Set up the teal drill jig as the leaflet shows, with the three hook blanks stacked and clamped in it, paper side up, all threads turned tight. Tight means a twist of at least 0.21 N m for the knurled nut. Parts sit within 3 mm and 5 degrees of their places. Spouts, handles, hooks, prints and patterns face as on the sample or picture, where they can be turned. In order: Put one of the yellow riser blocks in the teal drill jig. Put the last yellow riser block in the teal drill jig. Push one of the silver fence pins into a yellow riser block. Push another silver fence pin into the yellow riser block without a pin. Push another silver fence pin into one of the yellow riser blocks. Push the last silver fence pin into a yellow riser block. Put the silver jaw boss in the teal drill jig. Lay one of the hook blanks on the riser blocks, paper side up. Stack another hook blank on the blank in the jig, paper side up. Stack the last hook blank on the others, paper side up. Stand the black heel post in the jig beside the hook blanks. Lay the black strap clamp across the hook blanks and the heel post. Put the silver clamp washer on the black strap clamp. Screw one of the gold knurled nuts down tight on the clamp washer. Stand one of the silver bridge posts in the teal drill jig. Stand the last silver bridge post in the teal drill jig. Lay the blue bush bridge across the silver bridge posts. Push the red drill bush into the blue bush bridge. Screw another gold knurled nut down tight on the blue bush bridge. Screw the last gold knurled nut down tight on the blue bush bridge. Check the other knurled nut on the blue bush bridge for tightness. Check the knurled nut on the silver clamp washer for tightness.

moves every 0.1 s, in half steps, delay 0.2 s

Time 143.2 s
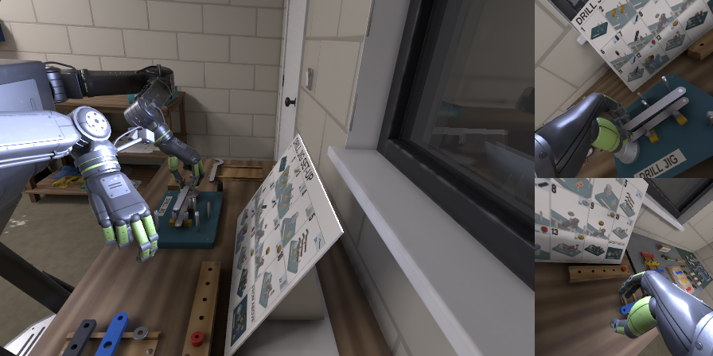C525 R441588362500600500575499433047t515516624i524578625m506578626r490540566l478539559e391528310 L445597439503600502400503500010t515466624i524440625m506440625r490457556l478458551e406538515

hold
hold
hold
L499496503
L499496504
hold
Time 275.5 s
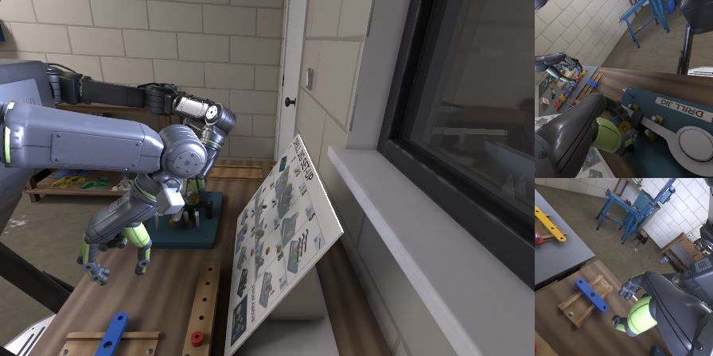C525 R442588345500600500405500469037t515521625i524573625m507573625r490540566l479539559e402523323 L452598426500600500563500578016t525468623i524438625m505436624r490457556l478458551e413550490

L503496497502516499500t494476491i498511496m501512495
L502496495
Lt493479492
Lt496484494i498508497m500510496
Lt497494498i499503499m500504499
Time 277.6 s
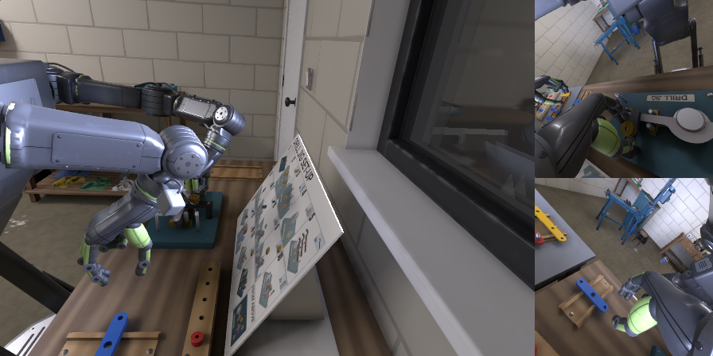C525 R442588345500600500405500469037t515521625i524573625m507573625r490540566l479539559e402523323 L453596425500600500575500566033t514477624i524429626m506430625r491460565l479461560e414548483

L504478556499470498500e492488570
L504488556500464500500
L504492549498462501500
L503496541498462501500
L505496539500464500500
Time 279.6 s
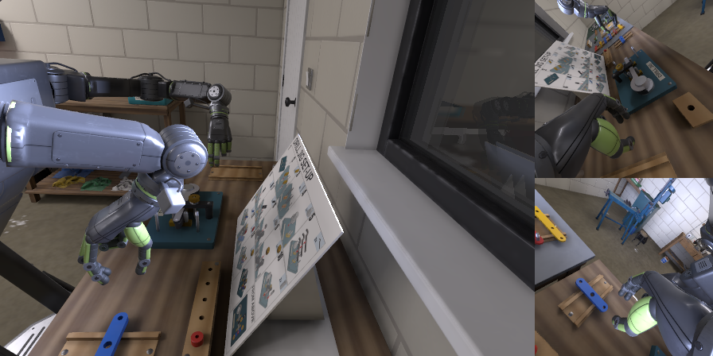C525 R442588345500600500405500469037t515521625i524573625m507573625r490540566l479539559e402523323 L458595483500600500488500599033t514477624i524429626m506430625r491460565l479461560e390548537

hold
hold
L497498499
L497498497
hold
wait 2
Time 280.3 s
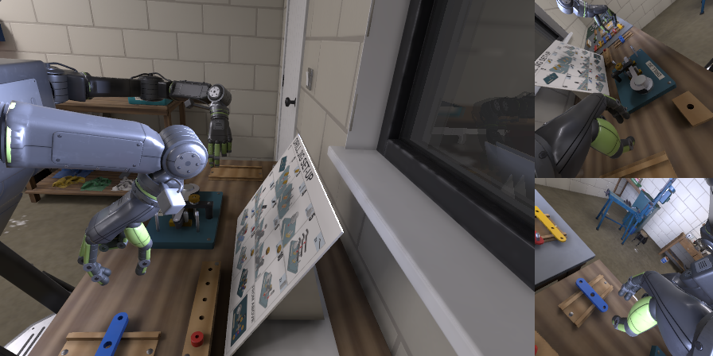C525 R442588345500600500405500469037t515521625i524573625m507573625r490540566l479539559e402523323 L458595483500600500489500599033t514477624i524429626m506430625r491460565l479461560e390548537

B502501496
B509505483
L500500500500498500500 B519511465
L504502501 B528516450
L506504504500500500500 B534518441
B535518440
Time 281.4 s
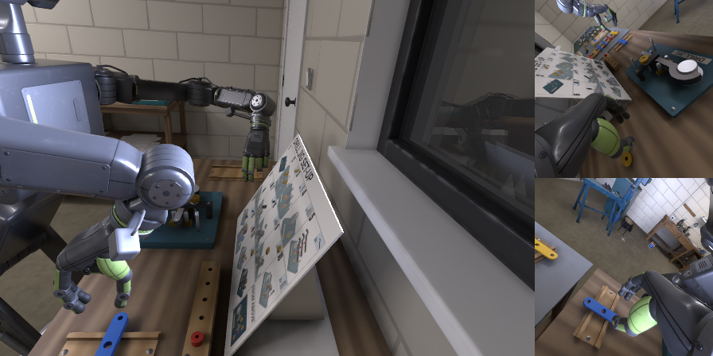C525 R441589330499600500400499494037t515521625i524573625m507573625r490540566l479539559e395523318 L490596459499600500513500599033t514477624i524429626m506430625r491460565l479461560e436548529

hold
hold
hold
hold
hold
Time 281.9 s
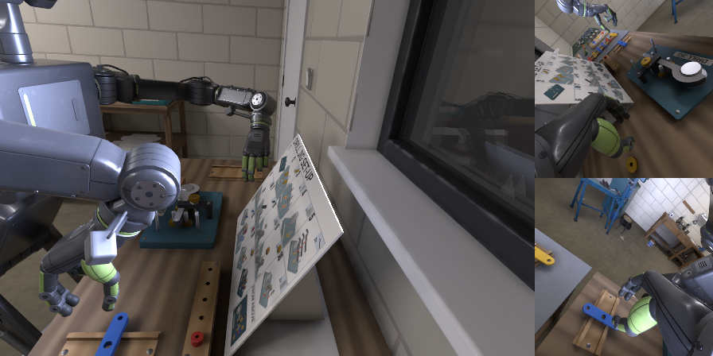C525 R438588329500600500400500495037t515521625i524573625m507573625r490540566l479539559e395523318 L490595457500600500514499599033t514477624i524429626m506430625r491460565l479461560e438548528

hold
hold
hold
L499494504t501498500i500503499m500501500
L503488509500498500500t501494499i499505499m500503499r499500499l500500498
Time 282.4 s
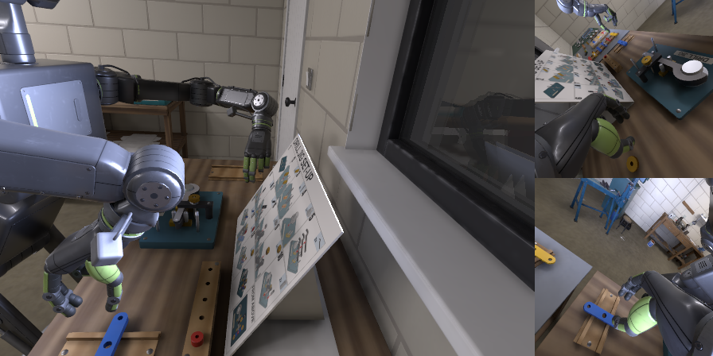C525 R439588329500600500400500495037t515521625i524573625m507573625r490540566l479539559e395523318 L490595457500600500515500599033t514477624i524429626m506430625r491460565l479461560e438548528

L509482527500490500500t501499500i500502500m500501500r500500501l500500499
L517482543500482500500t500501501i500498501m500499501r500500501l500500501
L521486548500474500500l500500501
L522490545500468500500i500499500
L522492541500464500500
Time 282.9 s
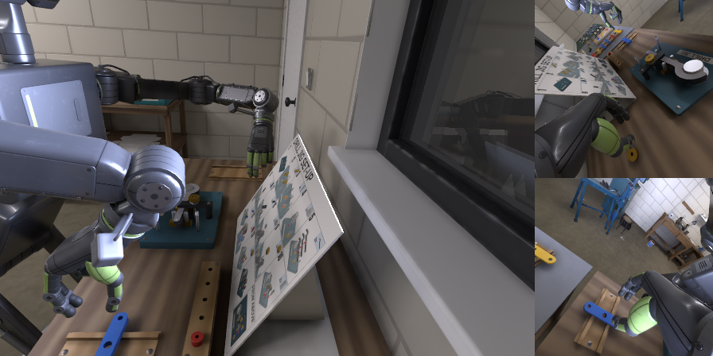C525 R439588329500600500400500495037t515521625i524573625m507573625r490540566l479539559e395523318 L492592463500600500507500600028t515475624i524432626m506431625r490460566l479461559e437547531

L521496537499464498500
L522498533499464498500
L522500533500464500500
L520502533500464500500e485490518
L521502537500464500500
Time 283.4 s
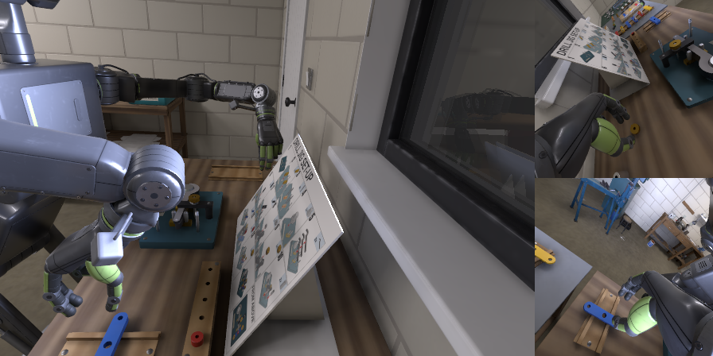C525 R439588329500600500400500495037t515521625i524573625m507573625r490540566l479539559e395523318 L500591474500600500472500596030t515476625i524431626m506430626r490460566l478461560e431546538

L521502544499462498500
L521506550501462497500
L520514565502464499500
L521516580500466500500
L516520592500472500500
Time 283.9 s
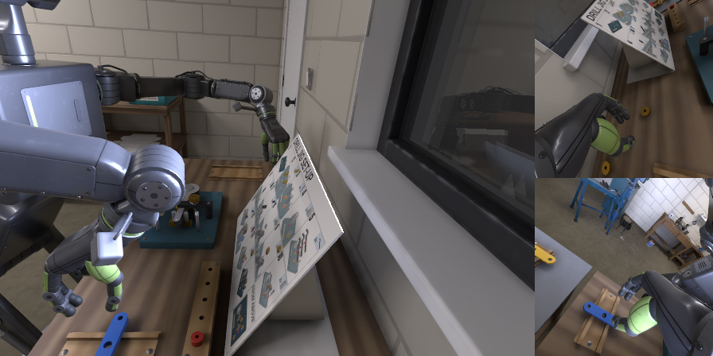C525 R439588329500600500400500495037t515521625i524573625m507573625r490540566l479539559e395523318 L505593484500600500444500583030t515476625i524431626m506430626r490460566l478461560e428545542

L513522593500480500500
L507522578502490499500
L503522558501496497500e492502507
L500516532
L498510513500500500500
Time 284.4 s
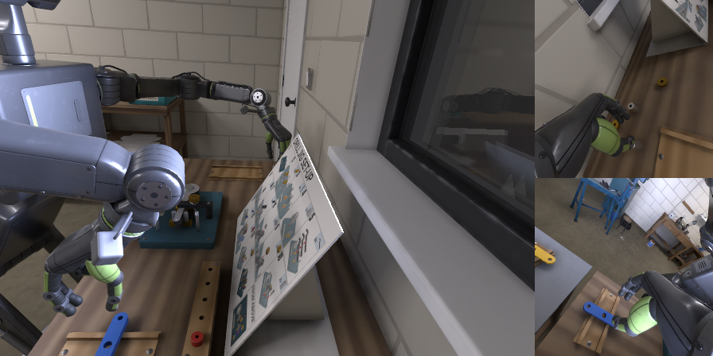C525 R439588329500600500400500495037t515521625i524573625m507573625r490540566l479539559e395523318 L510599507500600500427500568030t515476625i524431626m506430626r490460566l478461560e422547547

hold
L497498499
hold
hold
hold
hold
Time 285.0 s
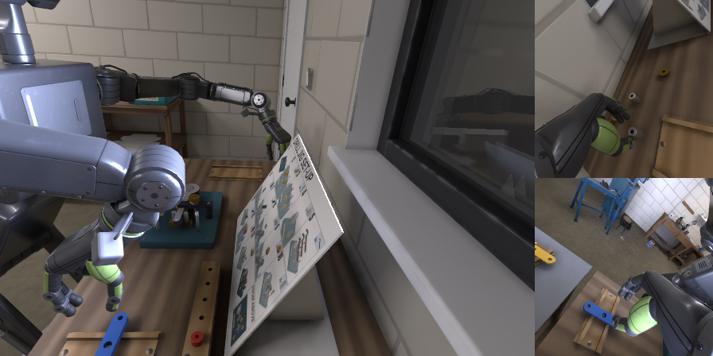C525 R439588329500600500400500495037t515521625i524573625m507573625r490540566l479539559e395523318 L510602512500600500427500568030t515476625i524431626m506430626r490460566l478461560e421547548

hold
L498502501
L498508501
L497520503
L497528503
L497530503
L498524501
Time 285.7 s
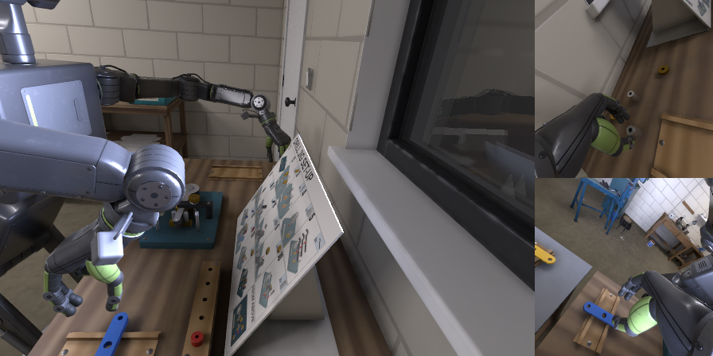C525 R439588329500600500400500495037t515521625i524573625m507573625r490540566l479539559e395523318 L510605512500600500427500568030t515476625i524431626m506430626r490460566l478461560e421548548

L497514499
L499506498
hold
hold
hold
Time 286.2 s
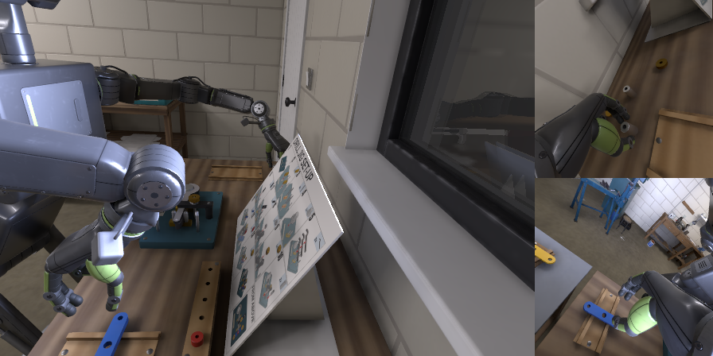C525 R439588329500600500400500495037t515521625i524573625m507573625r490540566l479539559e395523318 L511610513500600500426500568030t515476625i524431626m506430626r490460566l478461560e422550547

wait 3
L495496498t500494500i500506500m500506500
L493496498
Lt500494500i500506500m500506500
Lt500495500i500506500m500506500
Lt500495500i500506500m500506500
L497496499t500495500i500506500m500506500
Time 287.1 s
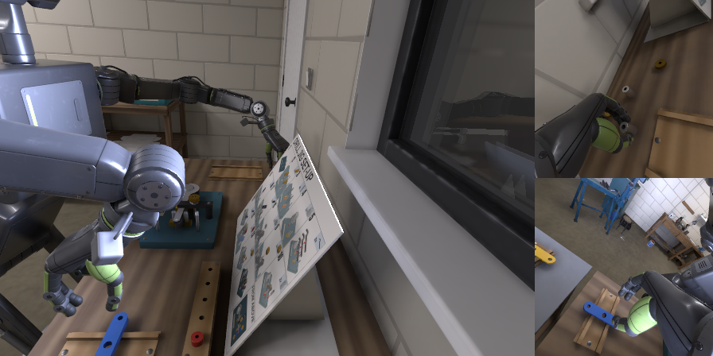C525 R439588329500600500400500495037t515521625i524573625m507573625r490540566l479539559e395523318 L510610512500600500427500568017t515469625i524438626m506437626r490460566l478461560e421550547

L497490499t500497499i500502499m500502499
L497482497t501491497i499503498m500504497r500500498l500500499
L487468487t501485495i499505498m500506497r500500497l501500497
L476458472t501484495i499507498m500507497
L459454453m500508497r500500497l501499497
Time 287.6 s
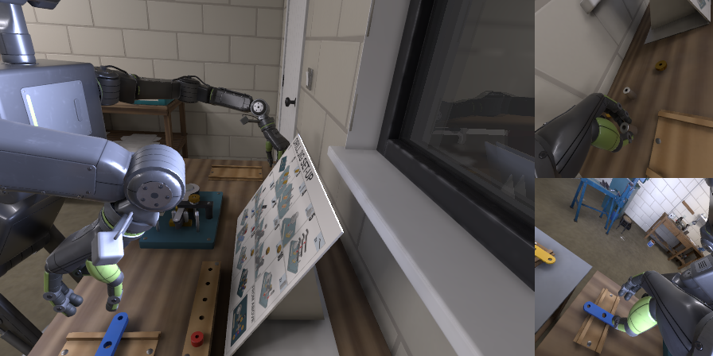C525 R439588329500600500400500495037t515521625i524573625m507573625r490540566l479539559e395523318 L510608512500600500427500568012t515467625i524441625m506440626r490460565l478461559e421550548

L445456432i498508497r500500497
L438460422500498500500r500500497l500500498
L436464416r500500497l500500498e487482511
L437468414500498500500e497482503
L441470412500496500500r500499497l500499498
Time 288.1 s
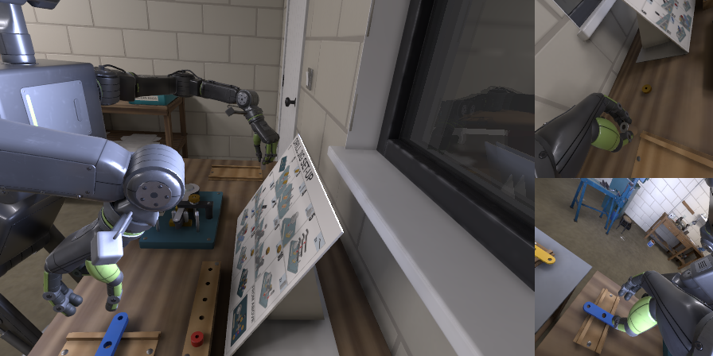C525 R439588329500600500400500495037t515521625i524573625m507573625r490540566l479539559e395523318 L497597497500600500426500567011t515467624i524442625m507440626r490460560l479460555e416545552

L443472412498494501500
L444472409498494501500
L447472406499494503500r499499499l500499498
L453474404499492503500
L458476402500492500500
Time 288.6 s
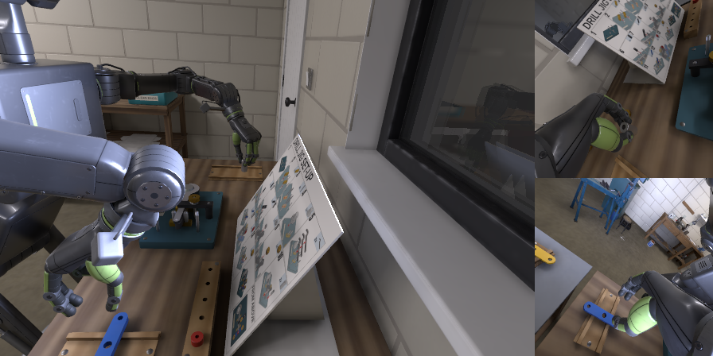C525 R439588329500600500400500495037t515521625i524573625m507573625r490540566l479539559e395523318 L482590473500600501423500564011t515467624i524442625m507440626r491459557l479459552e417543551

L462478401500490500500r500499499e561492443
L466482400498488501500e565486431
L470484398498488501500
L472488398501488502500
L471490396500488500500
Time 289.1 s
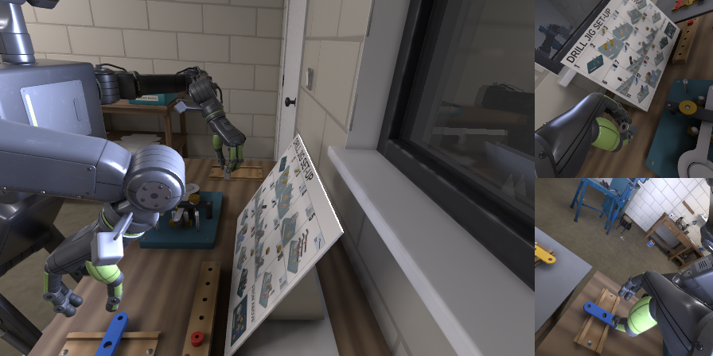C525 R439588329500600500400500495037t515521625i524573625m507573625r490540566l479539559e395523318 L471585446500600500418500557011t515467624i524442625m507440626r490458556l478458551e432541538

L467496397500488500500
L465502402498490501500e541496397
L464506413498492501500
L466506425
L473508446500498500500
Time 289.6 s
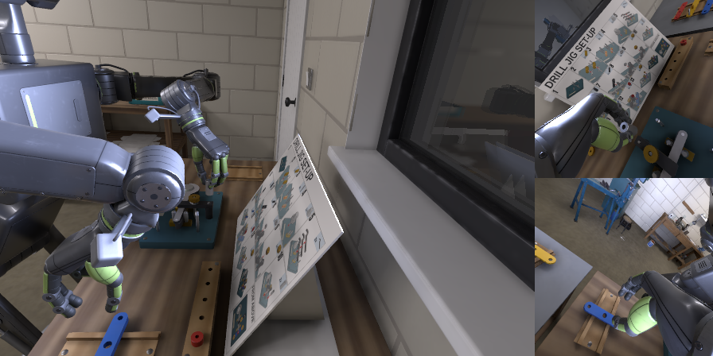C525 R439588328500600500400500495037t515521625i524573625m507573625r490540566l479539559e395523318 L463584419499600500412499548011t515467624i524442625m507440626r490457556l478458551e447540511

L483510468
L489508485
L494504496
hold
hold
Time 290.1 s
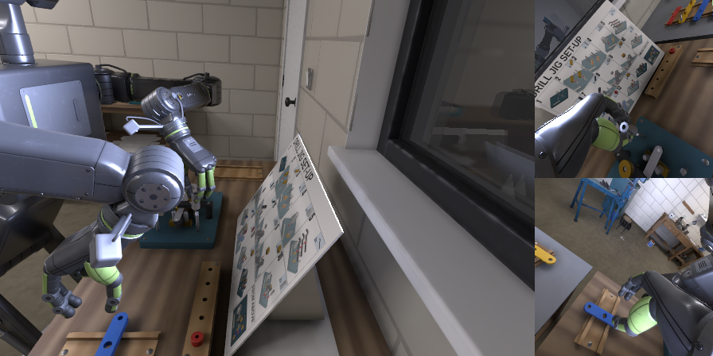C525 R439588329500600500400500495037t515521625i524573625m507573625r490540566l479539559e395523318 L458587408499600500412499547011t515467624i524442625m507440626r490457556l478458551e450541496

hold
hold
hold
L500498506
hold
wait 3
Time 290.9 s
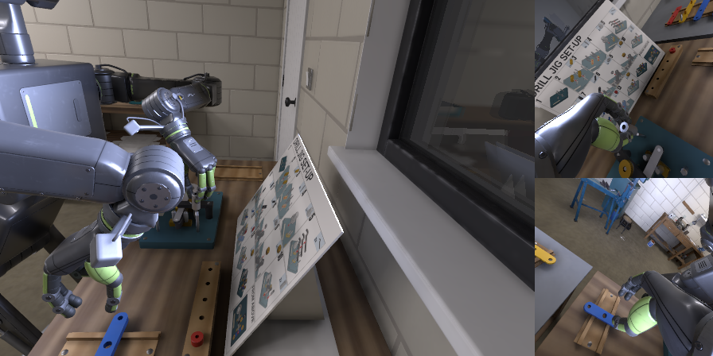C525 R439588328500600500400500495037t515521625i524573625m507573625r490540566l479539559e395523318 L458587408499600500412499547011t515467624i524442625m507440626r490457556l478458551e450541496

hold
Lt502485495i499507498m499508496
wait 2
L498500505
L496502508501498497500
L496506508501498496500
L496506506501500496500
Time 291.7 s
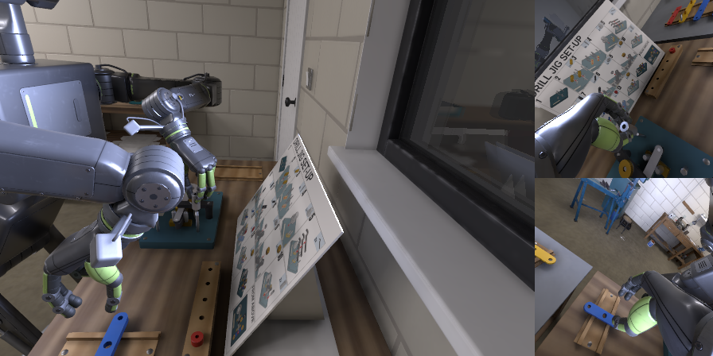C525 R439588328500600500400500495037t515521625i524573625m507573625r490540566l479539559e395523318 L458587408499600500412499547010t516466624i525441626m506441625r490457556l478458551e450541497

L498506505501500497500
L497506503
L499506503
L499504503
L499504503
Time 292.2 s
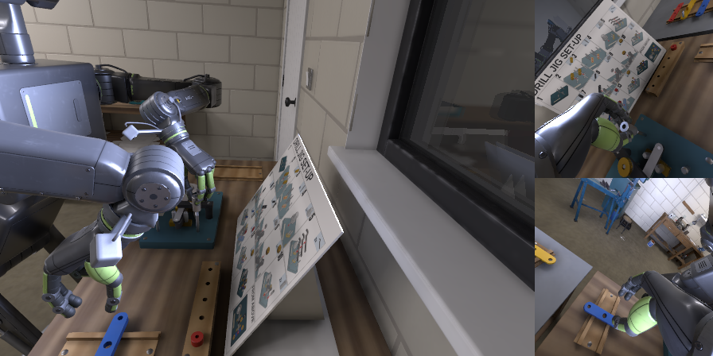C525 R439588328500600500400500495037t515521625i524573625m507573625r490540566l479539559e395523318 L458589409502600501411501546010t516466624i525441626m506441625r490457556l478458551e450542496

hold
L499500503
hold
hold
L499506503
L497514503
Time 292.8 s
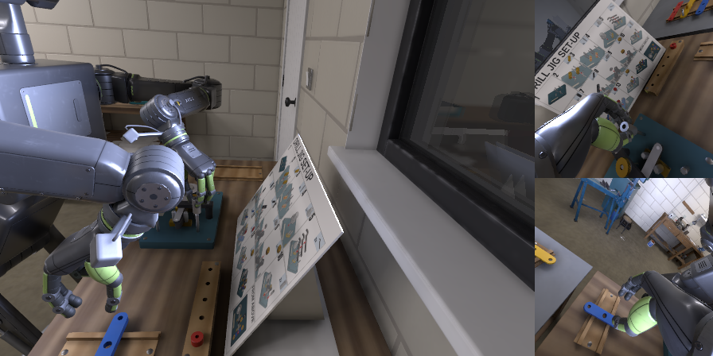C525 R439588328500600500400500495037t515521625i524573625m507573625r490540566l479539559e395523318 L458591409501600501411501546010t516466624i525441626m506441625r490457556l478458551e450543497

L497520503
L499524503e499508498
L499528503
L496528501t501486495i498508497m500507497
L497528503
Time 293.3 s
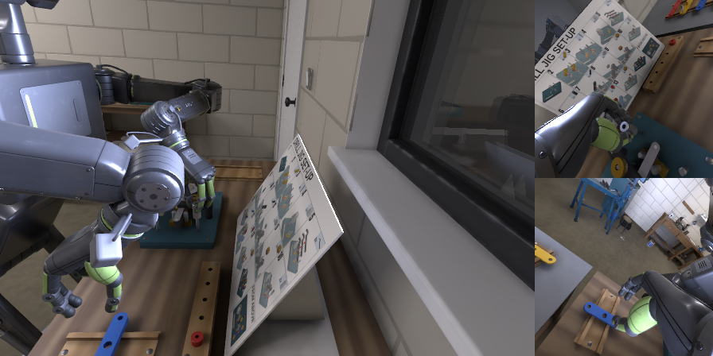C525 R439588328500600500400500495037t515521625i524573625m507573625r490540566l479539559e395523318 L458595409501600501411501546010t516466624i525441626m506441625r490457556l478458551e450545497

L499526503
L499524503t500488497i498507498m500506498
L496520501t500490497i498506498m500505498
L499514503
L499508503
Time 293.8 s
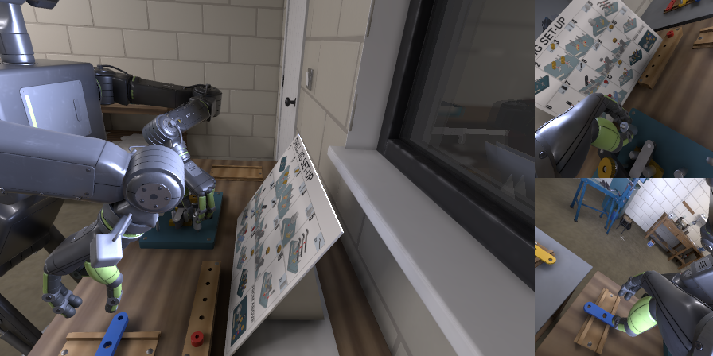C525 R439588329500600500400500495037t515521625i524573625m507573625r490540566l479539559e395523318 L458604409502600501411501546011t516467624i524442626m506440625r490457556l478458551e449550496

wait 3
Lt501495499i499503499m500502499
Lt500501500i500501500m500501500
Lt500502500i500498500m500498500
Lt500504500i500496500m500496500
Lt500509500i500489500m500490500r500501502l500501501
Lt500507500i500489500m500491500r500503503l500502505
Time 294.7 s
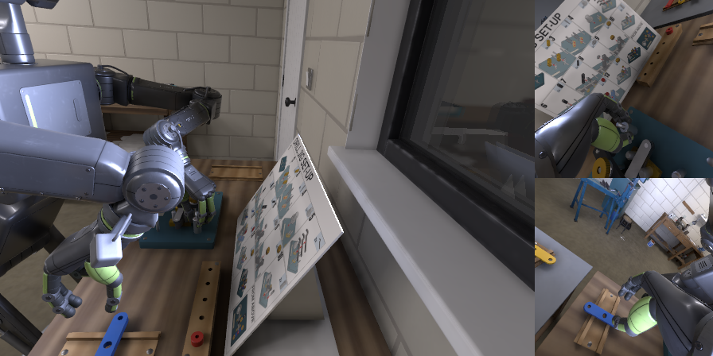C525 R439588328500600500400500495037t515521625i524573625m507573625r490540566l479539559e395523318 L458605409502600501411501546015t515469625i524440626m506439626r490457556l478458551e449551496

Li500494500m500495500r500502506l500501504
L499496503r500501504l501502504
Lr500500503l501501504
Lr500500502l501500504
Lr500500502
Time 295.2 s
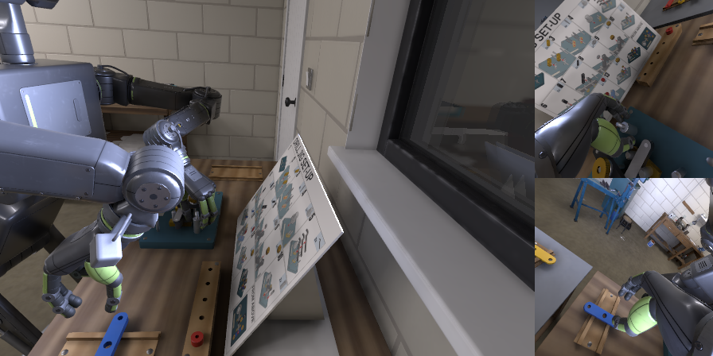C525 R439588328500600500400500495037t515521625i524573625m507573625r490540566l479539559e395523318 L458605409501600501411501546032t515476625i524430626m506430626r490460562l478461556e449551496

Lr500500502
L499494503t500499500r500500502l500500501
L499486503r500500502
L499472503
L498456501
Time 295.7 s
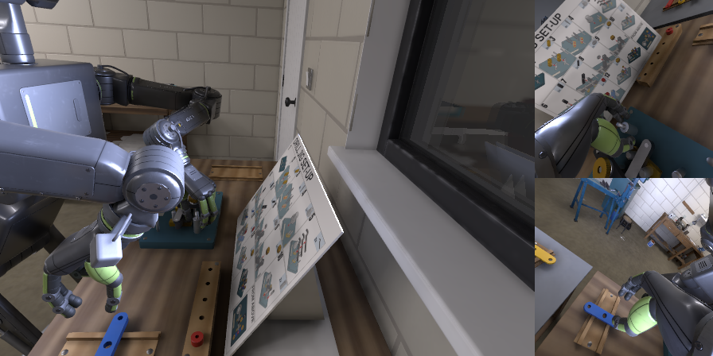C525 R439588328500600500400500495037t515521625i524573625m507573625r490540566l479539559e395523318 L458605409501600501411501546032t515476625i524430626m506430626r490460565l479461559e449551496

L502448506e503468508
L508450516e500464513
L524460538
L541472564
L552480586
